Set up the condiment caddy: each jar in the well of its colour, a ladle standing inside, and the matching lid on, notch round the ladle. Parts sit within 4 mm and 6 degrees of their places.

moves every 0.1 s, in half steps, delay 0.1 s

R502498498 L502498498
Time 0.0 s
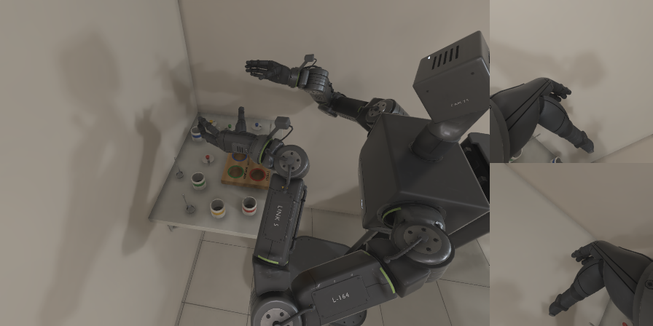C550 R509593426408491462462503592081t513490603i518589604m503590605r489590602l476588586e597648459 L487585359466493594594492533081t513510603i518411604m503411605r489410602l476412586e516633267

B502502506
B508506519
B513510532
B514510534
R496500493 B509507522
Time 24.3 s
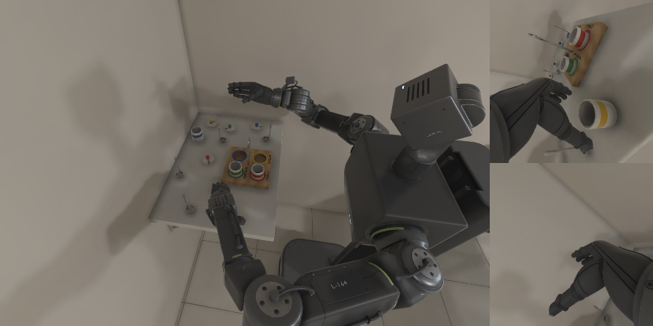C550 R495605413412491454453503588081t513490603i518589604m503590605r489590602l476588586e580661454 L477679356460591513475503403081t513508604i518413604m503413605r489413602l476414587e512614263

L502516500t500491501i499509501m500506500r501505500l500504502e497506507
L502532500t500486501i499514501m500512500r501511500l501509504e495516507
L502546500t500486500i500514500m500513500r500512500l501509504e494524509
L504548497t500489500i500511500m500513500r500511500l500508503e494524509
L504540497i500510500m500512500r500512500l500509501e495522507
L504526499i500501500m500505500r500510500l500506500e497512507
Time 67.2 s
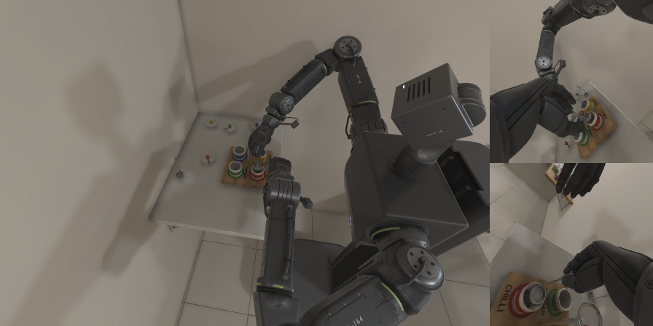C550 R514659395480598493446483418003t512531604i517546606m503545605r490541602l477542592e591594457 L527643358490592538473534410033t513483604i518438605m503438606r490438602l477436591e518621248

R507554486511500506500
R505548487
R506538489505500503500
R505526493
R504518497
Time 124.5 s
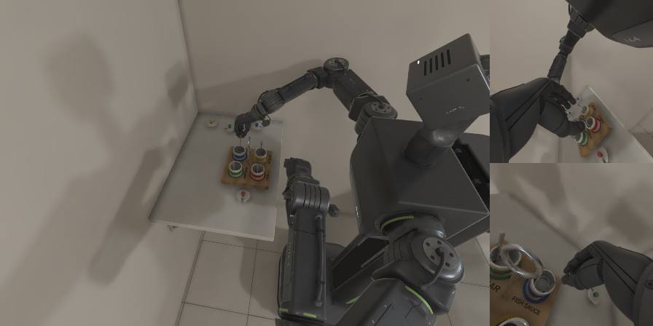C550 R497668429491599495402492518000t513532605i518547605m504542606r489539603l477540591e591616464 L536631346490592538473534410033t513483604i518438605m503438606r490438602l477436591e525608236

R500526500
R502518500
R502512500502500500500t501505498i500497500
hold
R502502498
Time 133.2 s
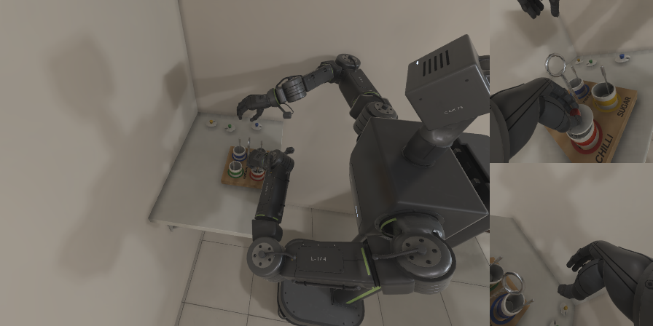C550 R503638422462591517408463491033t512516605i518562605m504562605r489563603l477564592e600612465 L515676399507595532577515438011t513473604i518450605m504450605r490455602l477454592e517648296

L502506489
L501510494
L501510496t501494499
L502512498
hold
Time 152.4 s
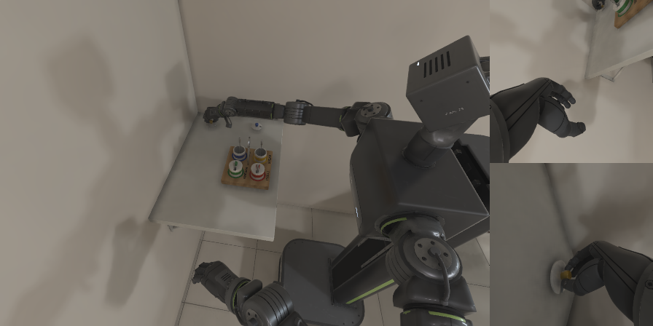C550 R458695486489586550401489498011t512527604i518552605m503550605r490546602l476548591e554646440 L481653284459591494557521421036t513485605i517436605m504437605r490436602l477434592e561615211

R502426500500498500500
R505392497500496500500
R513370481500492500500i499494498m501498499r500499500
R519368464500488500500
R530384435500484500500
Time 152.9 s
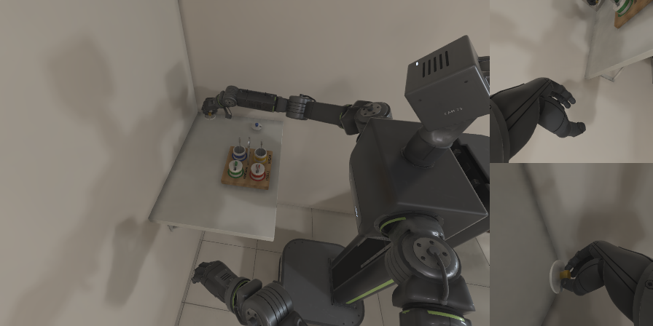C550 R458678485488586550401489496011t513527604i518552605m503550605r490546602l476548591e558642445 L481653284459591494557521421036t513485605i517436605m504437605r490436602l477434592e561615211

R537404409500482500500
R545424389498482500500
R551440378498482498500
R554454373498482498500e537492521
R554464371500480498500
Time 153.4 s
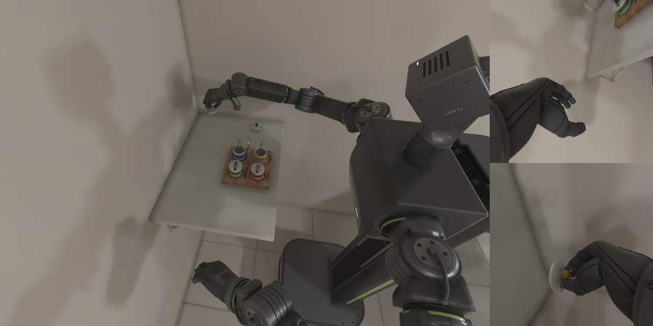C550 R466657465482586548402488483011t513527604i517552605m504549605r490545602l476548591e569639453 L481653284459591494557521421036t513485605i517436605m504437605r490436602l477434592e561615211

R555474367500480498500
R555480365498480498500
R555486365498482500500e504502501
R555494365498482500500e499486504
R555504365498482498500e491472506
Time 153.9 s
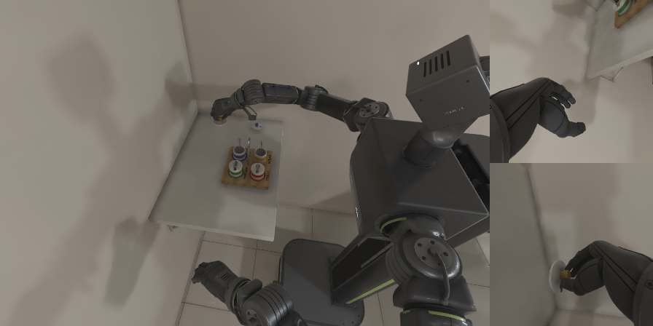C550 R477651436475586545406489469011t513527604i517552605m504549605r490545602l476548591e574639455 L481653284459591494557521421036t513485605i517436605m504437605r490436602l477434592e561615211

R555512367498480498500e484468503
R555520367498480498500e475470499
R555528369498480498500e465472491
R554538371498480498500e458480484
R552546373498480498500e448480476
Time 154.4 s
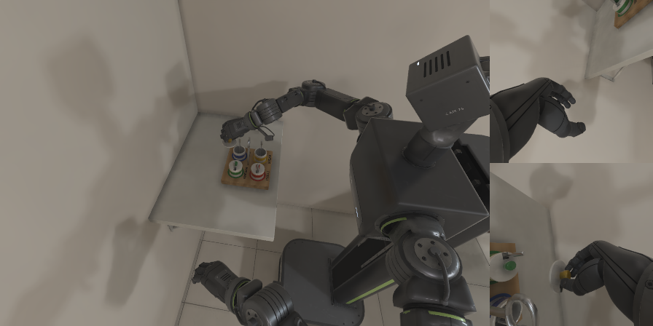C550 R488654407469586541411489456011t513527604i517552605m504549605r490545602l476548591e570633456 L481653284459591494557521421036t513485605i517436605m504437605r490436602l477434592e561615211

R551560378500480498500i500495499e445498470
R547574389500482500500e449524461
R539594411498482500500e468546464
R531610433498484500500
R522612457498488498500
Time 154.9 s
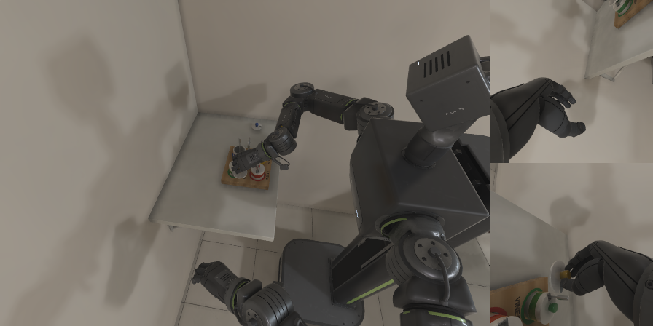C550 R498668381464586537418489444011t513527604i517552606m504549605r490545602l476548591e560635449 L481653284459591494557521421036t513485605i517436605m504437605r490436602l477434592e561615211

R515606475500492498500
R509588486500494500500
R507572493
R505550497
R502532500
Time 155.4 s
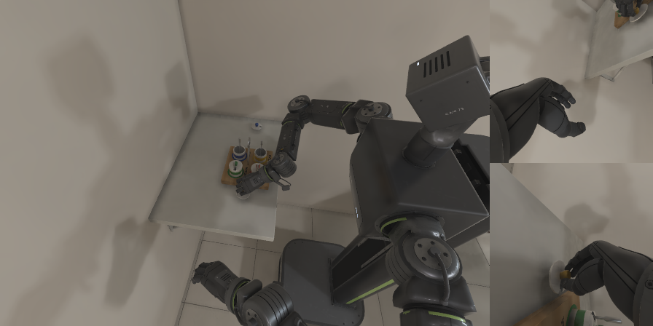C550 R501690374462586534421489439011t513527604i517552606m504549605r490545602l476548591e561647445 L481653284459591494557521421036t513485605i517436605m504437605r490436602l477434592e561615211

R502516500
hold
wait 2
R502500502t501503499i500498499
R502498502t501500500i501500500m500499500
Rt500499500i500501500m500501500r500501500l500501500
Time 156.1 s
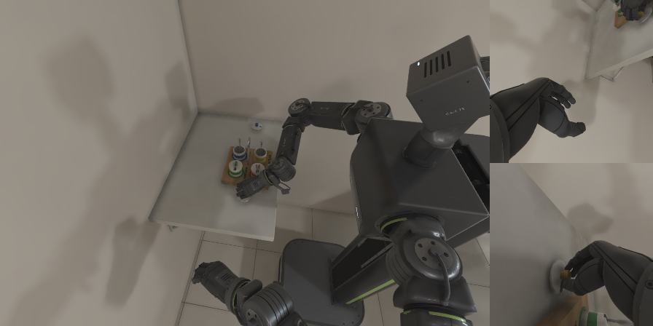C550 R501694374461586534422489439012t513526604i518553605m504550605r490545602l476548591e562649444 L481653284459591494557521421036t513485605i517436605m504437605r490436602l477434592e561615211

R502496502t500498500i500502500m500502500r500502500l500502500
R502490502t500498500i499502500m500503500r500503500l500503500
R502478502t500497500i500503500m500503500r500504500l500504500
R502456502t500492500i500508500m500509500r500513500l500512500e489476506
R500440502498500498500t500487500i500512500m500513500r500517500l501514501
R500450502489498494500i500511499m500513500l500513501
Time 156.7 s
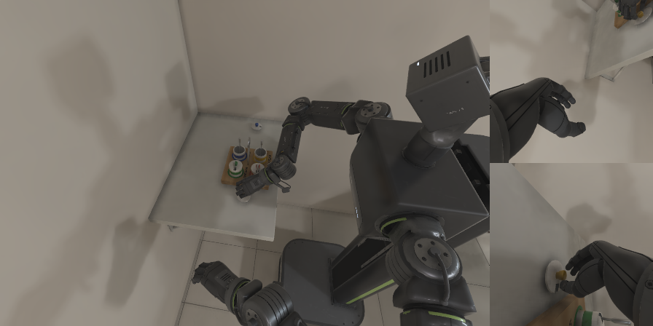C550 R501691374462586534421489439022t512522604i518557606m504555605r490552602l476554591e561647445 L481653284459591494557521421036t513485605i517436605m504437605r490436602l477434592e561615211

R501476504480496490500t500493500r500510500l501508500
R501502504480496492500i500503500l500506499
R501516504487498495500
R502514502l500502500
R502508502498500498500
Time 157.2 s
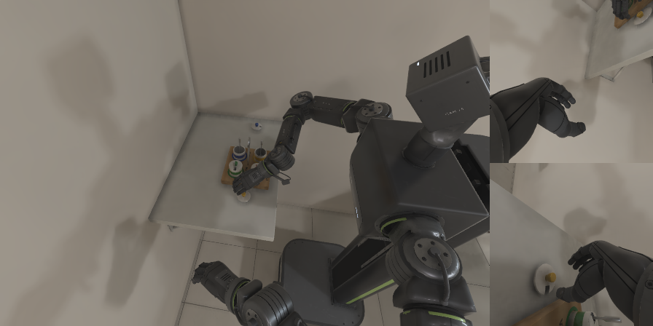C550 R501687374466591524422486439045t512511604i518569605m504568605r490568602l477570592e563643448 L481653284459591494557521421036t513485605i517436605m504437605r490436602l477434592e561615211

hold
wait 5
R500500502
hold
hold
hold
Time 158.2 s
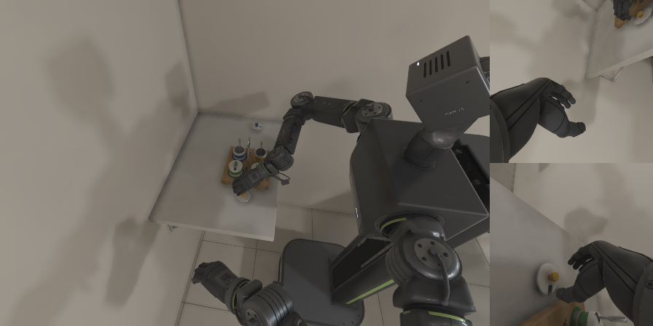C550 R501688375466591523422486439045t512511604i518569605m504568605r490568602l477570592e564643448 L481653284459591494557521421036t513485605i517436605m504437605r490436602l477434592e561615211

R504506499498498500500t500503500i500497500m500498500r500497500l500498500
R505516497t500509500i500492500m500492500r500492500l500492500
R505528497500496502500t500512500i500488500m500489500r500488500l500489500
R505532497t500511500i500488500m500489500r500488500l500489500
R504528497t500510500i500487500m500489500r500488500l500489500
R504522499500498500500t500509500i500494500m500496500r500495500l500495500
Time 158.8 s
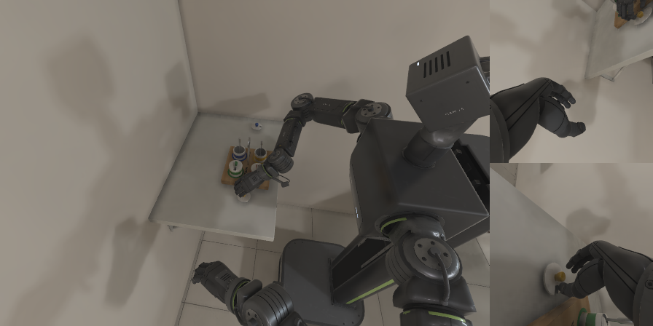C550 R501692374465591522423486438023t512521604i517557606m504557605r490557602l477559592e565645448 L481653284459591494557521421036t513485605i517436605m504437605r490436602l477434592e561615211

Rt500503500i500495500m500496500r500496500l500495500
Rt501500499i500497499m499500500r500496500l500495500
Rt501504498i500494498m500498499r500495500l500494500
Rt501506498
Rr500498500
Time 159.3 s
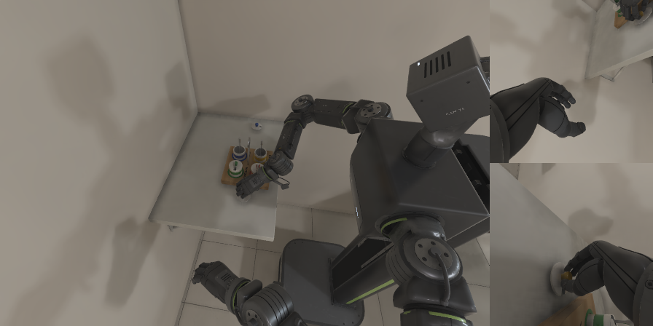C550 R501695374465591522424486437012t512526604i518550606m503552605r490548603l476549592e565647447 L481653284459591494557521421036t513485605i517436605m504437605r490436602l477434592e561615211

Rt501507499m500499500
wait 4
R500492500e498488500 L502490502e498490500
R500478500e498472500 L502476502e498476500
R502460500e498456500 L502458502e498458500
R504442501t502506498m500498499e498446500 L502442502e498448500
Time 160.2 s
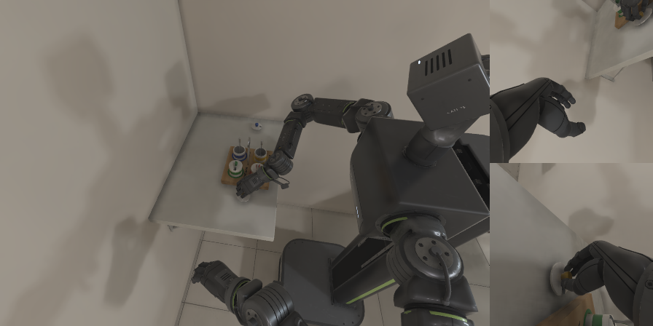C550 R501693374465591522424486437011t512527604i518550605m503552605r490546603l476547592e565645447 L481652284459591494557521421036t513485605i517436605m504437605r490436602l477434592e561614211

R504434501e498442502 L504434499e498446500
R502436502e498444502 L504436499e498448500
R500444500e498448500 L502444502e498450500
R500448500e500450500 L500448502e496450501
R500450502e500448500 L500450502e496448501
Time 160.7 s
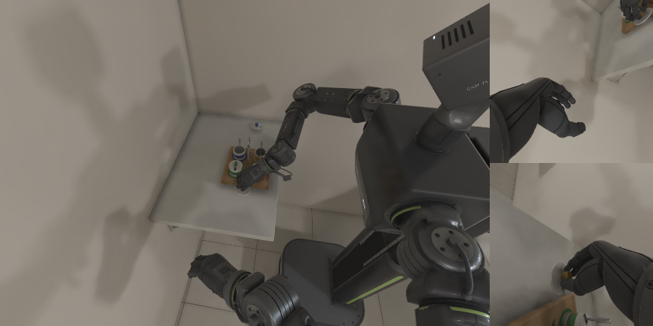C550 R502680374465591522424486437011t513527604i518550605m503551605r490546603l476547592e565633448 L481639284459591494558521421036t513485605i517436605m504437605r490436602l477434592e561602211

R502450502e500448500 L502448502e498448500
R502454502e500450500 L504454501e498450500
R502468500e502462498 L504468501e498458500
R502484500e502482498
Re500494500
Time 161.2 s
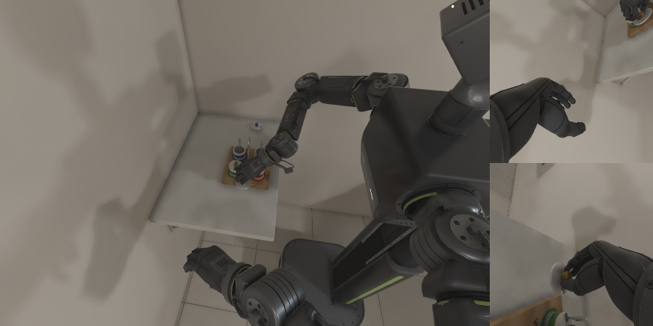C550 R501670374465591522424486437011t513527604i518550605m503551605r490546603l476547592e565622448 L481629284458591494557521421036t513485605i517436605m504437605r490436602l477434592e561591211

hold
hold
hold
hold
R504482501
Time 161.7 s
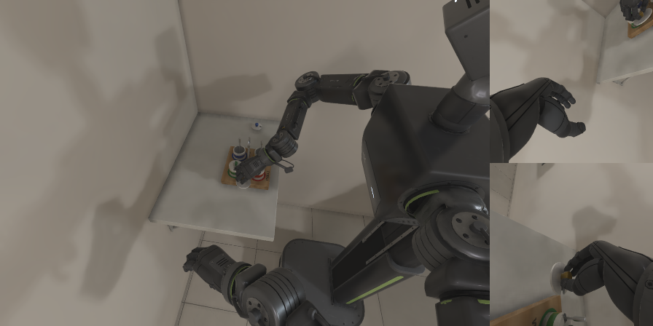C550 R501670374465591522424486437011t513527604i518550605m503551605r490546603l476547592e565621447 L481629284459591494557521421036t513485605i517436605m504437605r490436602l477434592e561590211

R509464506
R534452526
R564452553500498500500
R587464578500496500500
R593478598500494500500 L504496501
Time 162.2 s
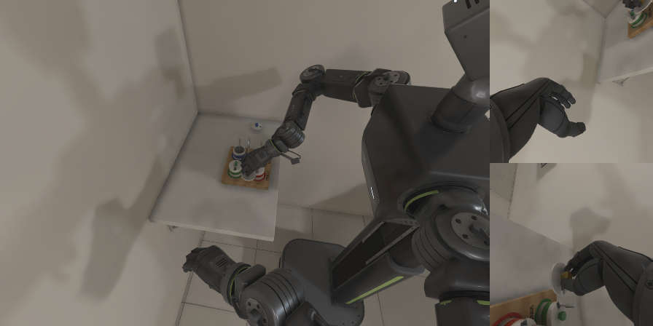C550 R508662379465591521424486436011t513527604i518550605m503551605r490546603l476547592e569617452 L481629284459591494557521421036t513485605i517436605m504437605r490436602l477434592e561590211

R576490617500494500500
R551500631500494500500
R522510640500494500500
R503522636
R498550600500496500500
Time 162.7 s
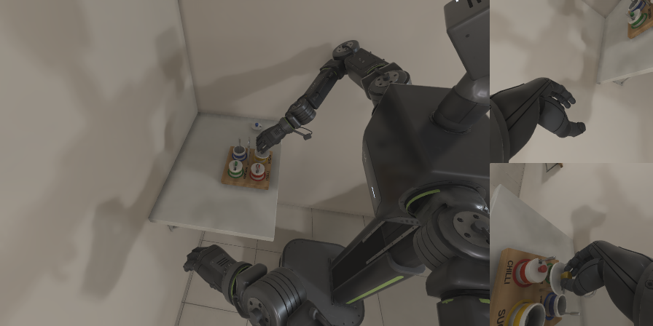C550 R520662406464591520427485433011t513527604i518550605m503551605r490546603l476547592e598600464 L481628284458591494557521421036t513485605i517436605m504437605r490436602l477434592e561590211

R500572559
R503572524
R504554507
R504530499
hold
